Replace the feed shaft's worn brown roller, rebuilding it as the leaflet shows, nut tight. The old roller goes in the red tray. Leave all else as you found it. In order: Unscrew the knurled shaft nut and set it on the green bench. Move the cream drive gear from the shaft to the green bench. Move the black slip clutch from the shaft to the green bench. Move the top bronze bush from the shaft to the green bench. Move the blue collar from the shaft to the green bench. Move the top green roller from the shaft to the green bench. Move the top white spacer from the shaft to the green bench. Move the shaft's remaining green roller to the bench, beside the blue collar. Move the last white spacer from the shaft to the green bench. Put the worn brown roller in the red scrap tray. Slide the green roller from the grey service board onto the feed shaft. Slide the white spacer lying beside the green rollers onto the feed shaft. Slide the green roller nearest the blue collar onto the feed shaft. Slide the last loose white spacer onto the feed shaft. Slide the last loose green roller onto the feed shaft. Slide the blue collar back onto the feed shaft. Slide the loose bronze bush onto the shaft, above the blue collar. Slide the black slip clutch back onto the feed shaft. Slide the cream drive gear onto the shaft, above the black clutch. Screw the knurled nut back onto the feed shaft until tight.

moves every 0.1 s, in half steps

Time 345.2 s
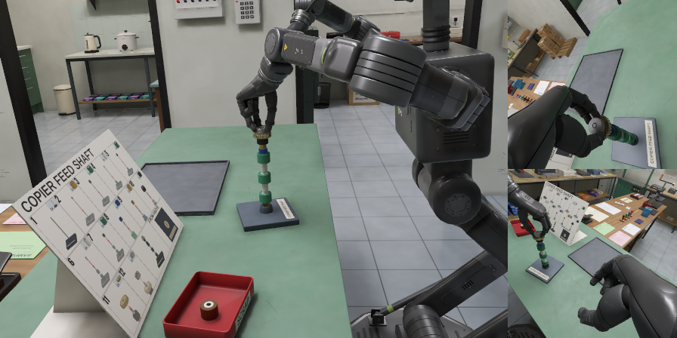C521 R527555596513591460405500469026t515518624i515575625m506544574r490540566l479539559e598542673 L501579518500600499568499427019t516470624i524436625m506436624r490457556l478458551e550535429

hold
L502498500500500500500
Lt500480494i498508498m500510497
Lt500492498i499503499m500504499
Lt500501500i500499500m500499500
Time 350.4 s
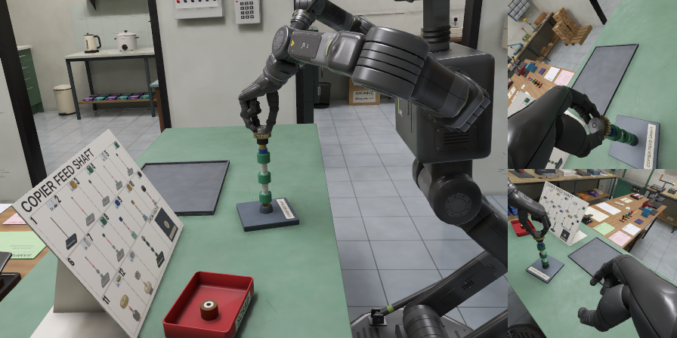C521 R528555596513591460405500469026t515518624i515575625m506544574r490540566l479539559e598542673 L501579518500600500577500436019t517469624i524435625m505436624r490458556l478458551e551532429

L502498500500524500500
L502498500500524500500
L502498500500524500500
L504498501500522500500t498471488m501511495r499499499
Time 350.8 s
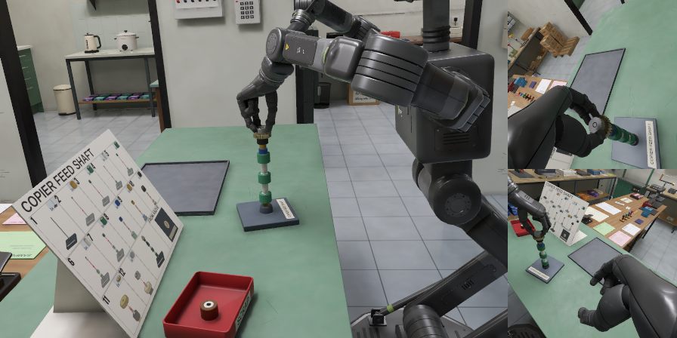C521 R527555596513591460405500469026t515518624i515575625m506544574r490540566l479539559e598542673 L501579518500600500566500425018t520469624i523435625m505437624r490458556l478458551e550535428

L504498501500516500500
L504498503500512500500
L504498503500510500500t495472488
L506498503500508500500
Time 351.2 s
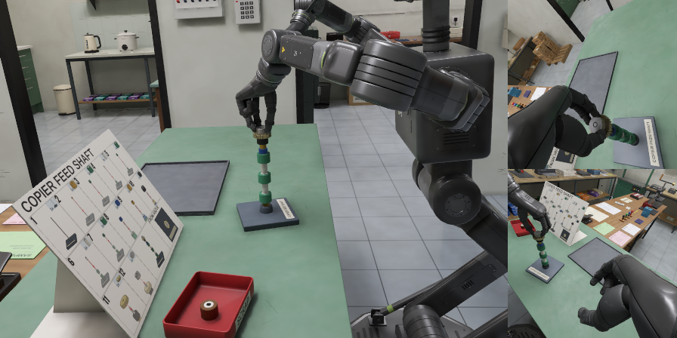C521 R527555596513591460405500469026t515518624i515575625m506544574r490540566l479539559e598542673 L501579517500600500560500420018t521469624i523434625m505438624r490457556l478458551e550536428

L506498503500508500500
L506498503500510498500t493472488
L506498501500510498500
L504498501500498500500
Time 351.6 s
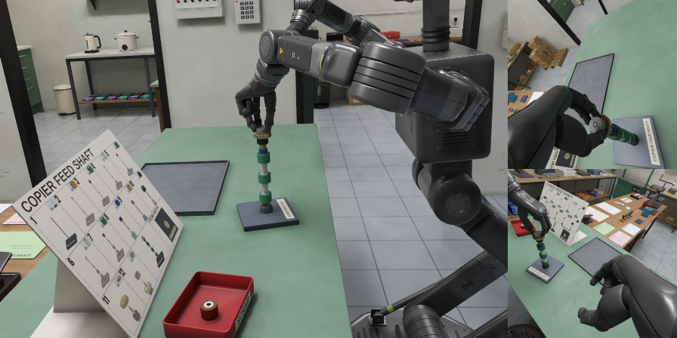C521 R527555596513591460405500469026t515518624i515575625m506544574r490540566l479539559e598542673 L501579517500600500556500417018t520469624i523434625m505437624r490457556l478458551e549537428

L504498501500496502500
Lt492472488
hold
hold
L502498500500510500500
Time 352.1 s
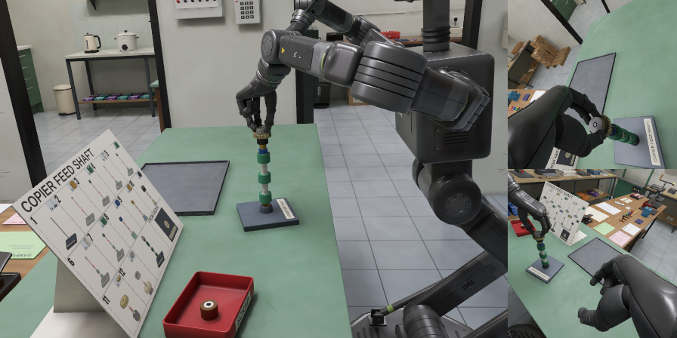C521 R527555596513591460405500469026t515518624i515575625m506544574r490540566l479539559e598542673 L501579517499600500558500418018t519469624i523434625m505437624r490457556l478458551e550537428

L502498500500518500500t491472488
L502498500500522498500
L502498500500522498500
L502498500500516500500
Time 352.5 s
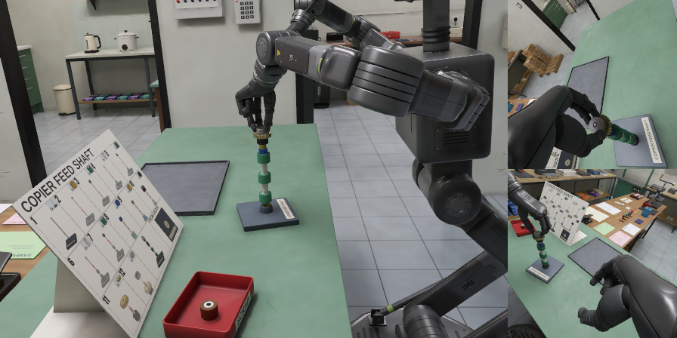C521 R527555596513591460405500469026t515518624i515575625m506544574r490540566l479539559e598542673 L501579517500600500548500412018t518469624i523434625m505437624r490457556l478458551e549539428

hold
hold
Lt491472488
hold
L502498500500506500500
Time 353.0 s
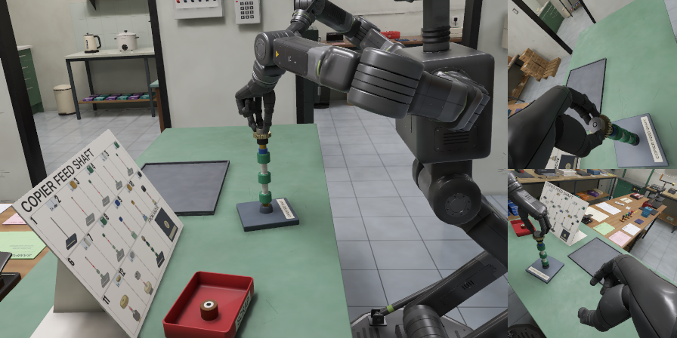C521 R527555596513591460405500469026t515518624i515575625m506544574r490540566l479539559e598542673 L501579517499600500545500411019t517469624i523434625m505437624r490457556l478458551e549539428

L502498500500514500500
L502498500500516498500
L504498501500512498500
Lt500475490
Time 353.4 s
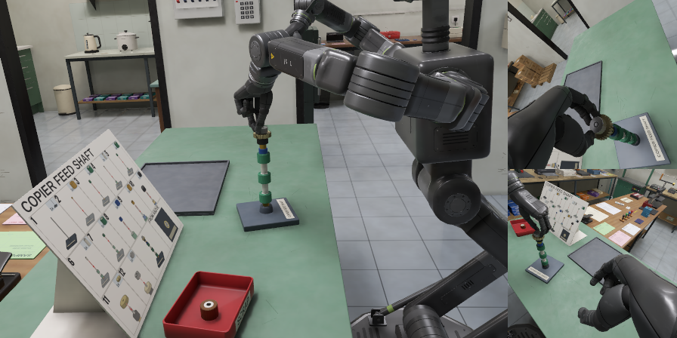C521 R527555596513591460405500469026t515518624i515575625m506544574r490540566l479539559e598542673 L500579518499600500539500408010t503462620i524435625m506439624r490457556l478458551e548540428

Lt509480493i498519494m500512495
Lt516485495i498516495
Lt513492498i498515495m499510496
Lt512495500i497513496m499509497
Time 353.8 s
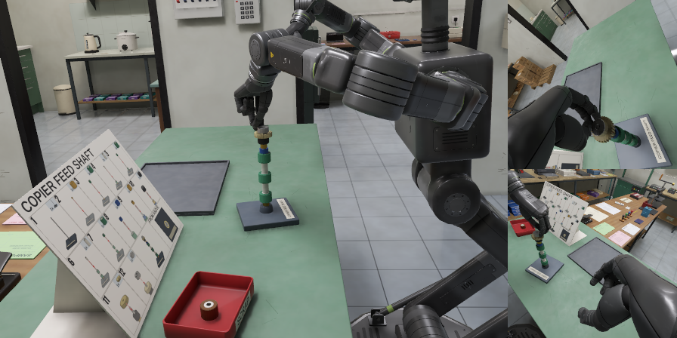C521 R527555597513591460405500469026t515518624i515575625m506544574r490540566l479539559e598542673 L500578519499600500538501408000t505446615i524439625m506442624r490457556l478458551e547540429

L507500493t511497501m499509497
L507490493t509505504i498507498m500504498r500501502l500501501
L507478493t509520507i500497499m500494500r500502506l500501503
L507468493t508530508i501490500m500488500r500501506l501503506
L507468493t507531507i501490500m500488500r500501508l501502507
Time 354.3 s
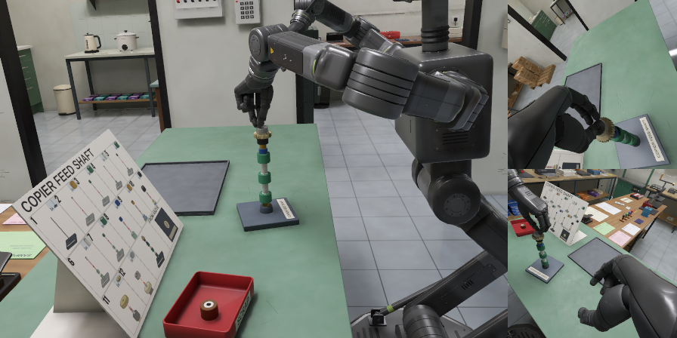C521 R527555596513591460405500469026t515518624i515575625m506544574r490540566l479539559e598542673 L501575518500600500538500407012t512462622i523435625m507436624r490459561l478460554e548539429

L503478496t503516503m500492501r500501505
Li500498501
hold
Li500501500
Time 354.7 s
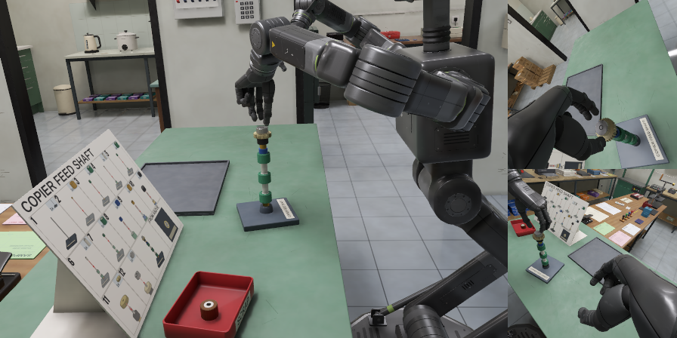C521 R527555596513591460405500469026t515518624i515575625m506544574r490540566l479539559e598542673 L501573518500600500538500407035t515478625i524428626m507428625r490460566l478461559e548538429

hold
L502490498t500504500i500496500m500496500e502492502
L502478498e503484505
L504462489500496500500t500504500i500496500
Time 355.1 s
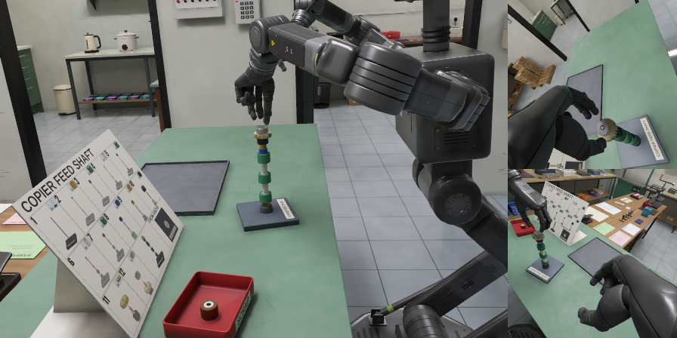C521 R527555596513591460405500469026t515518624i515575625m506544574r490540566l479539559e598542673 L501571518500600500538500408041t515481625i524425626m507425625r490460566l478461559e548537429

L512448472500488500500t500508500i500492500m500493500
L520448451500478500500t500509500i500491500m500492500
L527462434500470500500
L531478422500464500500
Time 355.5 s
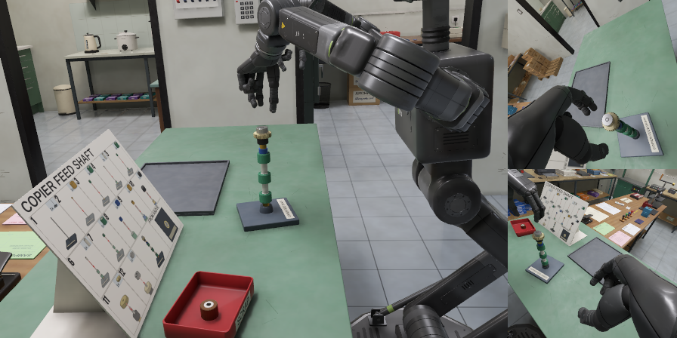C521 R527555597513591460405500469026t515518624i515575625m506544574r490540566l479539559e597542673 L503563512500600500547500412056t515489625i524417626m507418625r490460566l478461559e554535425

L532484419500464500500
L532486419500464500500e564516453
L530486418500464500500e565516457
L529486420498464500500
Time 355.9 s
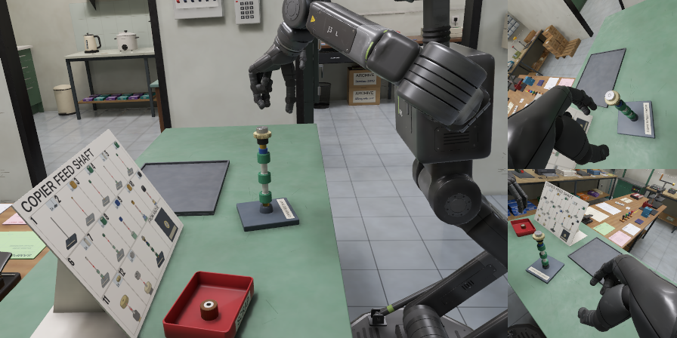C521 R528555596513591460405500469026t515518624i515575625m506544574r490540566l479539559e598542673 L509561496500600500567500425060t515491625i524416626m507416625r490460566l478461559e567539415

L529486420498464500500
L527486434498470500500
L520488449500476500500
L512492470500486500500
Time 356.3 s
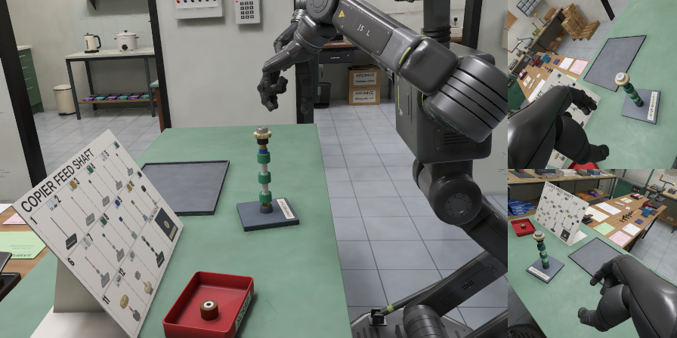C521 R528555596513591460405500469026t515518624i515575625m506544574r490540566l479539559e598542673 L515558482499600500582500442060t515491625i524416626m507416625r490460566l478461559e576543410

L505496487
L501500496498498498500
L500500500
hold
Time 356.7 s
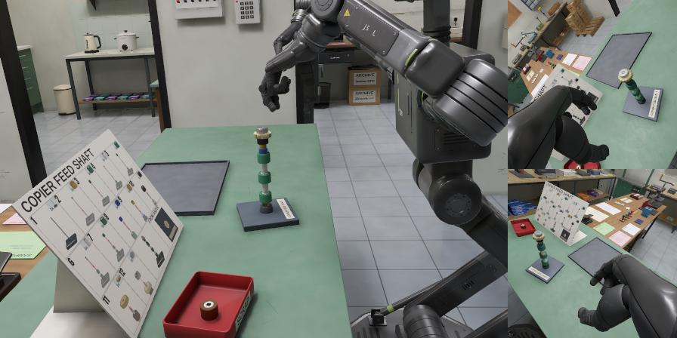C521 R528555596513591460405500469026t515518624i515575625m506544574r490540566l479539559e598542673 L516558479500600500584500446060t515491625i524416626m507416625r490460566l478461559e577544409

hold
hold
hold
hold
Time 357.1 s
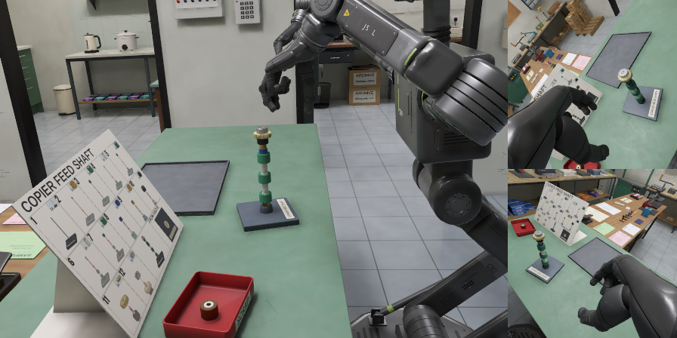C521 R528555596513591460405500469026t515518624i515575625m506544574r490540566l479539559e598542673 L516558479500600500584500446060t515491625i524416626m507416625r490460566l478461559e577544409

hold
hold
hold
hold
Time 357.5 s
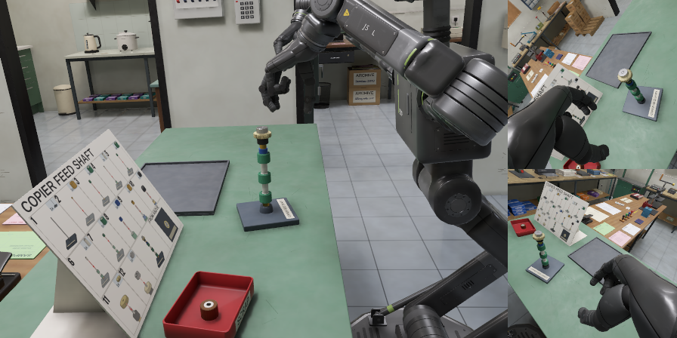C521 R528555596513591460405500469026t515518624i515575625m506544574r490540566l479539559e598542673 L516558479500600500584500446060t515491625i524416626m507416625r490460566l478461559e577544409

done
